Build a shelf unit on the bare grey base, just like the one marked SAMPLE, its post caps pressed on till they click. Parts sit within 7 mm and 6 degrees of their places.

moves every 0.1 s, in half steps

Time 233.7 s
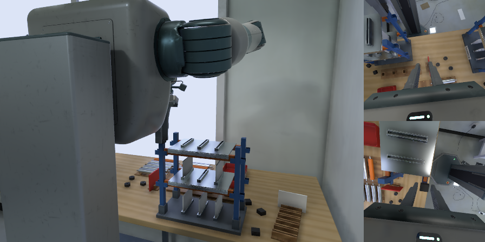C509 R482556479500600500464500407043e561460479 L474559545485591460406500535029e409480535

hold
hold
R499484496
R499460496
R509448498501504498500
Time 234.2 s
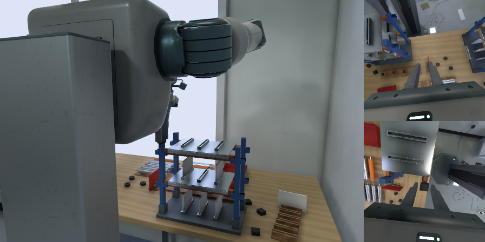C509 R482554478500600500464500407043e561459478 L474559545485591460406500535029e409480535

R522448502501510498500
R557456512499526498500
R599464524497544495500e585476441
R639472537495564495500e608480420
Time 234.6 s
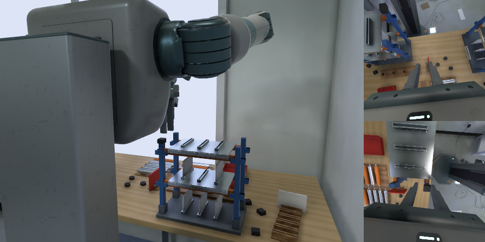C509 R489546481502600499453500412043e568453472 L473559545485591460406500535029e409480535

R666478545494580492500e620490407
R677488550494592492500e612500405
R677496552492600492500e598506409
R667512555490604493500e579518425
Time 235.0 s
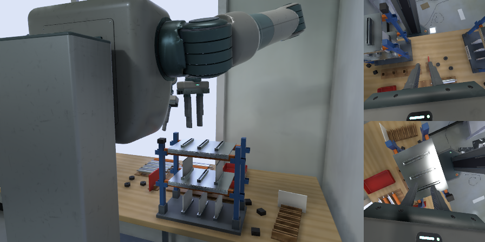C509 R517544489503600494417499444043e587452457 L474559545485591460406500535029e409480535

R658526559489606495500e562530441
R645544561489608495500e549542458
R635562561488608497500e537552473
R621580557488606499500e527562487
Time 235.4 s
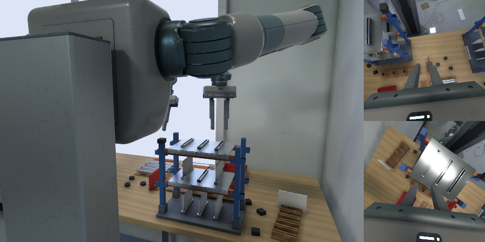C509 R542550499499599485400499502043e597457448 L474559545485591461406500535029e409480535

R612596552490606499500e521570493
R598616542491606502500e518580497
R587630531491608504500
R577646513492608506500
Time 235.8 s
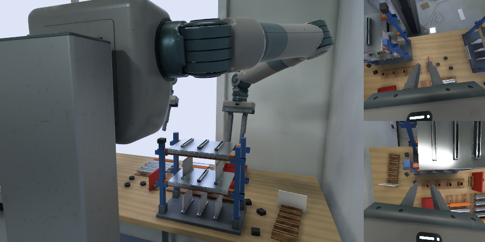C509 R559567507487598483419500559043e601469446 L474559545485591461406500535029e409480535

R569660499494606507500
R557670483496602507500e525606463
R547674472498598508500e522606460
R535666470498586506500e511598468
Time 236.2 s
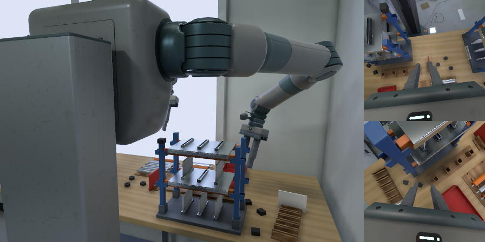C509 R570594505474596490466501594043e605486440 L474559545485591461406499535029e409480535

R522648473500570506500e505590474
R512622480501550504500
R503592488501530502500
R499558498
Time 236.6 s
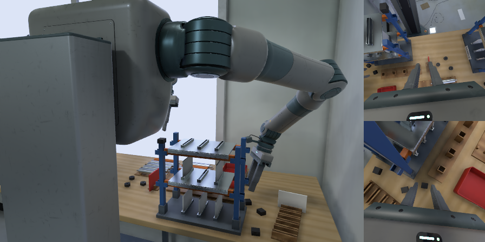C509 R574616502469595499499501600043e606499436 L474559545484591461406499535029e409480535

hold
hold
hold
hold
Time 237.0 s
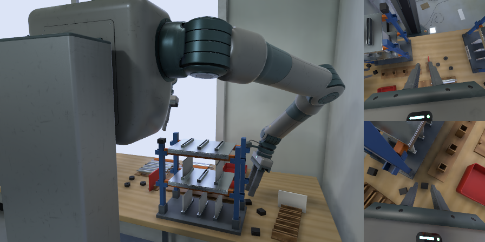C509 R573620502469595500501500600043e605502437 L474559545485591460406499535029e409480535

hold
hold
hold
R496496499
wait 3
R496512501
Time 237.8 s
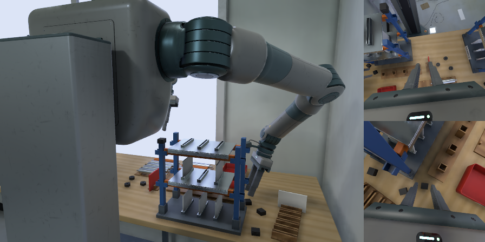C509 R573620502469595500501500600043e605501437 L474559545485591460406499535029e409480535

R493528502
R493544502
R495548503500498500500
R496546499
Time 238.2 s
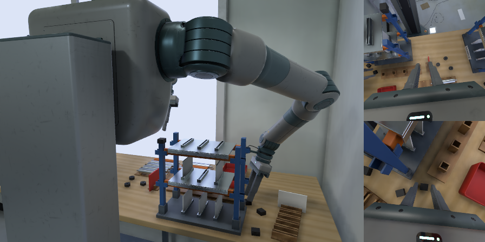C509 R573627503469595500500501600043e603506438 L474559545485591460406499535029e409480535

R498536499
R497520497502500499500
R498508499
hold
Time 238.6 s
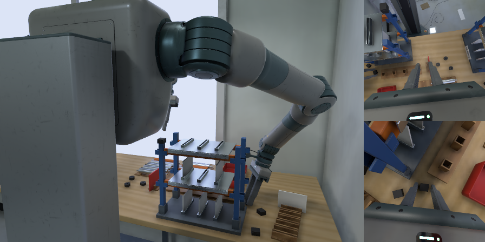C509 R573631503469595500500500600043e602510439 L474559545485591460406499535029e409480535

R498498499500500500460
R498498499500500500460
R496498499500500500472
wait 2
R499500498
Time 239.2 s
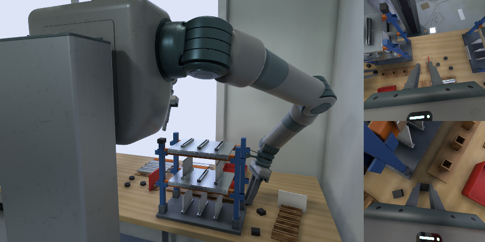C509 R573631503469595500500500600028e601510439 L474559545485591460406499535029e409480535

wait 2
R499476498
R502452501
R516416509e516446496
R536390514
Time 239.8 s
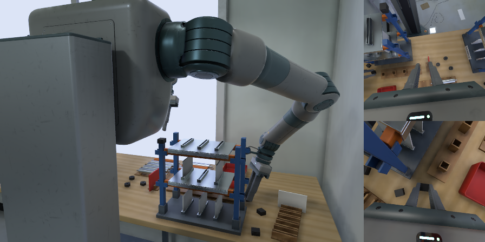C509 R573625503469595500500500600028e603506438 L474559545484590460406499535029e409480535

R560368523
R577358530
R591354538
R596356542
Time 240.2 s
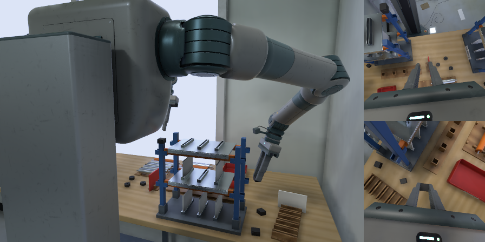C509 R585603508469595501500499600028e607494435 L474559545485591460406499535029e409479535

R589368539e497452518
R573382535e492456521
R553406527e490464522
R536430519
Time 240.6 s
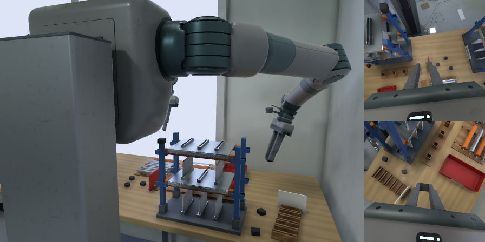C509 R599584514469595500500500600028e608486436 L474559545484591460406499535029e409480535

R520458510
hold
hold
hold
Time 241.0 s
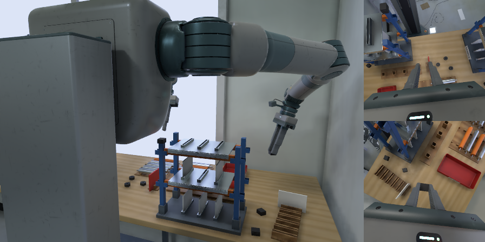C509 R602579516469595500500500600028e607483437 L474559545484591460406499535029e409480535

hold
B498503500
B492513500
B484526500
B476538501
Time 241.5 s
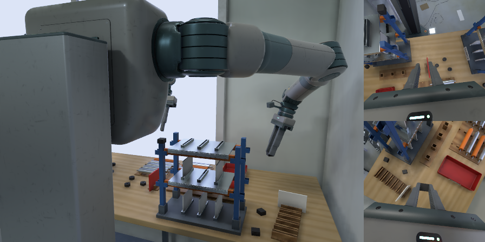C509 R597580515468595500500500600028e601483435 L470559544484590460407499536029e402479534

B472544501
B471546501
B473542501
B479533501
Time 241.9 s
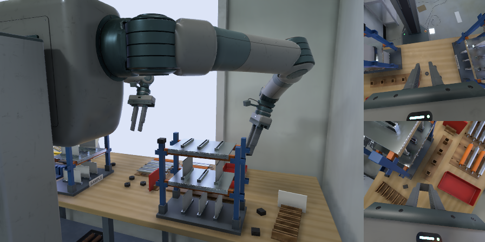C509 R570578510470595500499500600028e578483431 L443558539485591461406500535029e379479529

B487521500
hold
hold
hold
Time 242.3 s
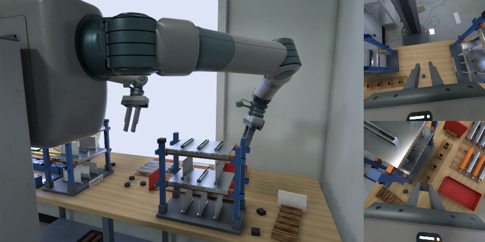C509 R566579510469595500500500600028e572484431 L438559539485591460406500535029e374480528

hold
hold
hold
hold
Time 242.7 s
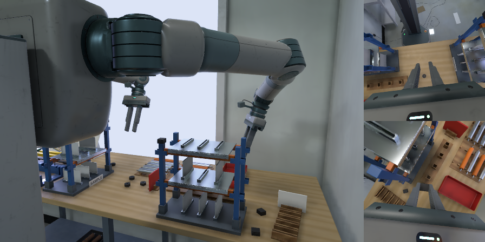C509 R566579509469595500500500600028e572483430 L438559538485591460406499535029e373479528

hold
hold
hold
hold
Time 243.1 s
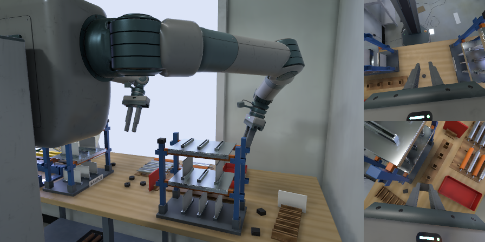C509 R566579510469595500500500600028e572484430 L439559539485591460406499535029e373480528

hold
hold
R500474494500504500500
R506446487500512500500
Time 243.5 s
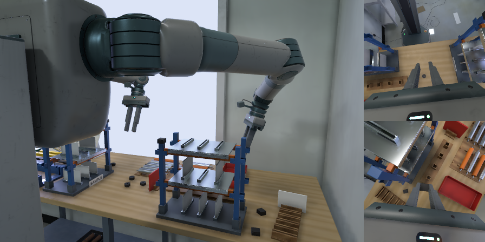C509 R566579509469595500500500600028e572483430 L438559538485591460406499535029e373480528

R520408481500522500500
R531380471500530500500
R523370446500534500500
R504376420500536500500e537432392
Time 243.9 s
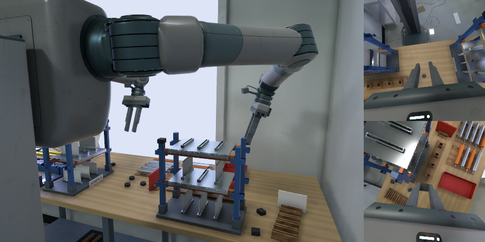C509 R570561505470595505515499599028e577474420 L439559539485591460406499535029e373480528

R482398400500534500500e536442379
R467420395499530502500
R463446409498522501500
R468468429498514501500
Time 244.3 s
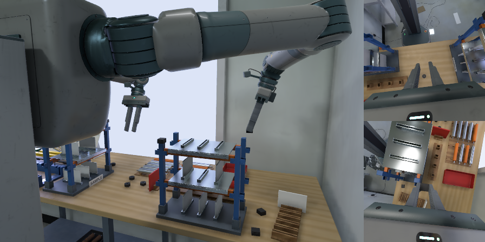C509 R567547489472595511532499595028e583466398 L438559538485591460406500535029e373480528

R477496456498508501500
R488516478
R494520492
hold
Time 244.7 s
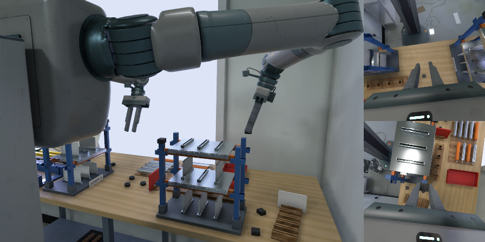C509 R565548484471595511536500593028e584467393 L439559539485591460406499535029e373480528

hold
hold
hold
hold
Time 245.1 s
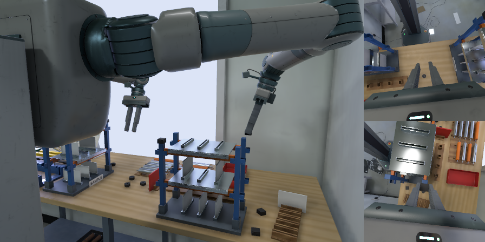C509 R565549484471595511536500593028e584467392 L439559538485591460406499535029e373480528

R494498500
R489498501
R487500503
R485500502
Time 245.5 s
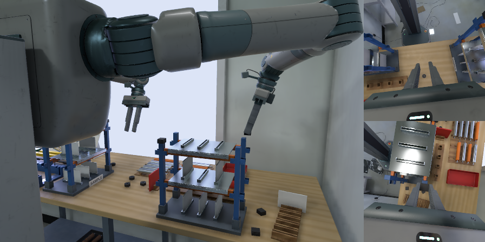C509 R564549484471595511536500593028e584467393 L439559539485591460406499535029e373480528

R485500502
R485500502
R485502502
R487504503
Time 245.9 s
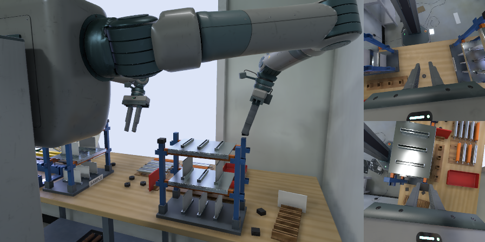C509 R562549485471595511536500593028e584467394 L439559538485591460406499535029e373480528

R489506503
R491508502
R492510500
R494512498
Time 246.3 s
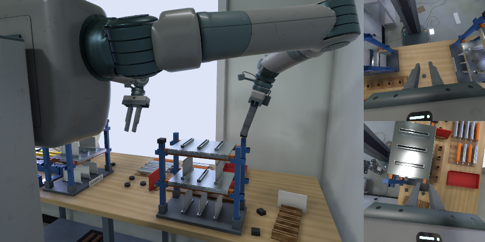C509 R561551486471595511536500593028e584467395 L439559539485591460406499535029e373480528

R496512499
R497512497
R496512499
R496512499
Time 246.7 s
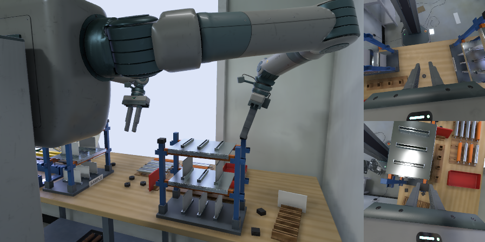C509 R561553486471595511536500593028e584468395 L439559538485591460406499535029e373480528

R496512499
R496510499e497498510
R499510498
R497514497
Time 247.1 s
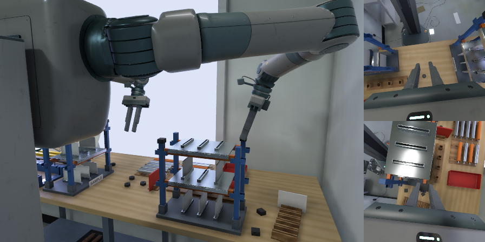C509 R561555486471595511536500593028e583468395 L438559538485591460406499535029e373480528

R499518498
R499522498
R499528496
R500500500500500500500
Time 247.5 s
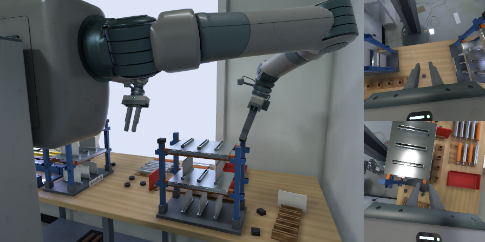C509 R560555486471595512535499593028e583469396 L438559538485591461406500535029e374480528

R501498496
hold
R497498497
hold
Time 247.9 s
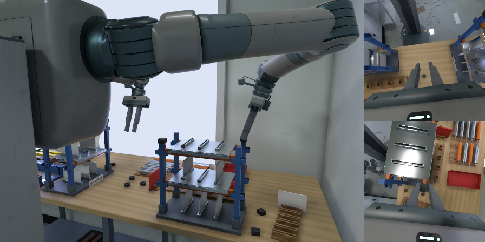C509 R561555486471595511535500593028e583469395 L439559539485590460406499535029e374480528

hold
hold
R497498497500500500516
hold
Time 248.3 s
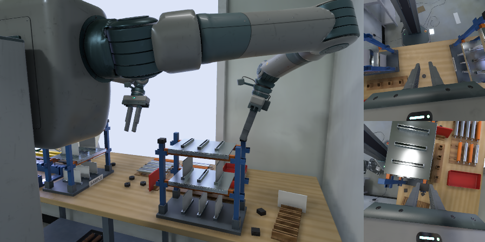C509 R561555486471595512536499593043e584469395 L438559539485591460406499535029e373480528

hold
hold
R497490497
R497468497
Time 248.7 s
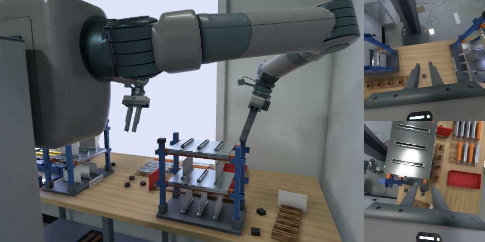C509 R561555486471595511536500593044e584469395 L439559538485591460406499535029e373480528

R499450496498504499500
R506450485499512498500
R519464468497526495500
R541486437494550490500
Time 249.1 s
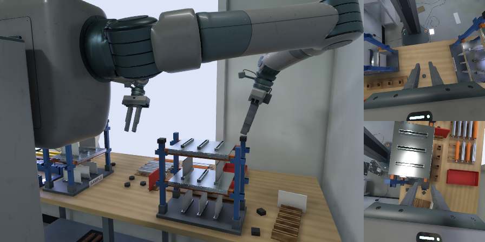C509 R562548484473595512541500591044e584467391 L439559539485591460406500535029e373480528

R558504410491574487495
R568520392488592484500
R567530388485602486500e503540401
R561538393481606486500
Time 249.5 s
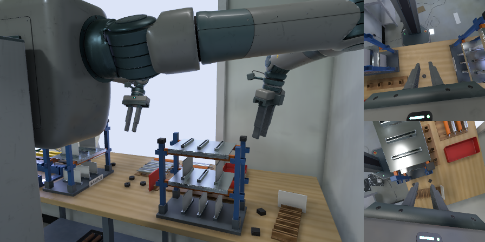C509 R571550470485598516573500569039e585471373 L439559538485591460406499535029e373480528

R553548401478608490500
R539560411477608492500
R528570423476608495500
R512582435478608498500
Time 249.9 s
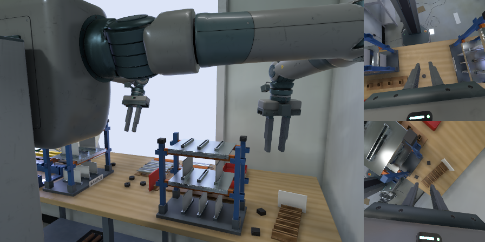C509 R581560453499600507600500507039e585476364 L438559539485591460406499535029e373480528

R500590448477608502500
R486598461478608506500e504504551
R477600473479608509500
R469602483482610512500
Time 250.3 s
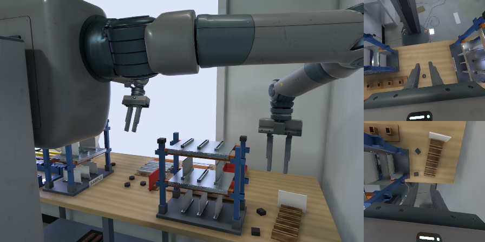C509 R580576446497600495585500448039e585478370 L439559538485591460406499535029e373480528

R463606492484610514500
R457610498487608517500
R453614504490608520500
R452618509495604519500e499546549
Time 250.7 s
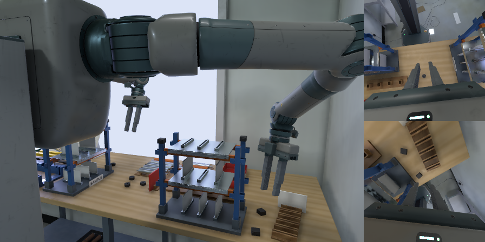C509 R575592445485599492546500411039e586483378 L439559539485591460406499535029e373480528

R453616514497598520500
R456606517500584516500e496556530
R465590513501566513500e494562513
R477572508502542507500e494558507
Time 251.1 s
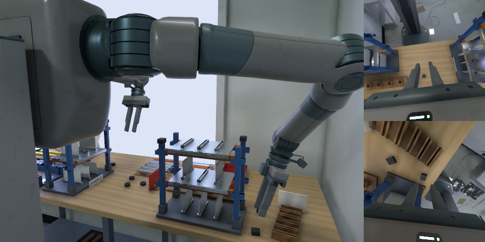C509 R567613448471596502489499401039e585491383 L439559539485591460406499535029e373480528

R487554503503522503500
R494532500
hold
hold
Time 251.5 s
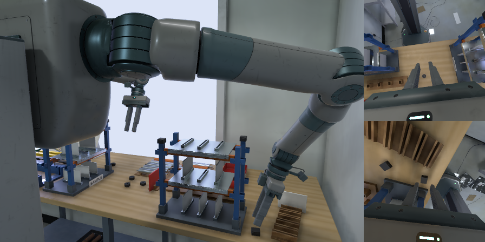C509 R565620448470595506480500402039e585496383 L439559538485591460406499535029e373480528

R496498499500500500500
hold
hold
R498514499
R497538503500502500500
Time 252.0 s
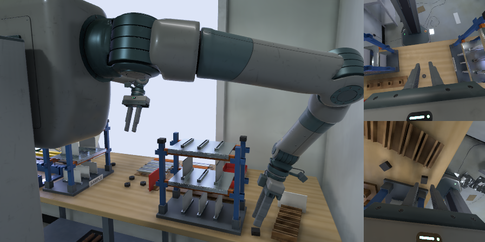C509 R565622448470595506480500402039e584497383 L439559538485591460406499535029e373480528

R495554503
R497558503500502500500
R498544499
hold
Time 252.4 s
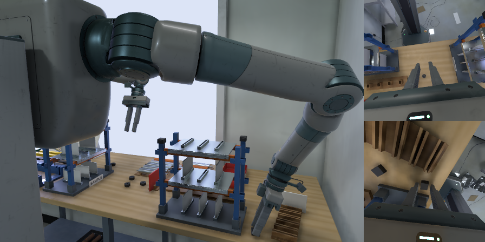C509 R565630449469595506479499402039e583502388 L439559539485591460406499535029e373480528

hold
R496500499500500500460
hold
hold
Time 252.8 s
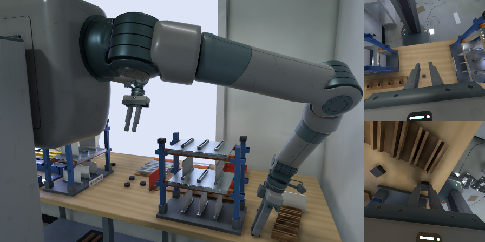C509 R565631449469595506479499402024e583503388 L439559538485591460406499535029e373480528

hold
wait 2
R499474498
R500444494500496500500
R505400483501482498500
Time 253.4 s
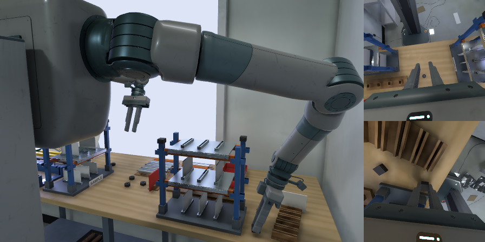C509 R565627449470595506480499402024e583501387 L439559539485591460406499535029e373480528

R511366470500464500500
R516338459500446500500
R520322452500432500500
R521314448500420500500e503438437
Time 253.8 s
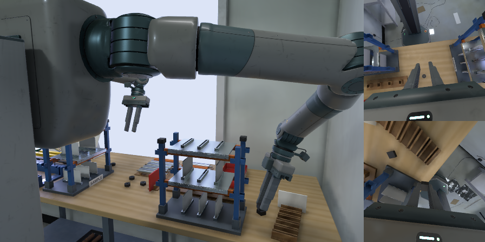C509 R568604444470595499504500400024e585490374 L439559538485591460406499535029e373480528

R518310449498412501500
R508308457498406501500
R492308469498404501500
R460322493498404501500
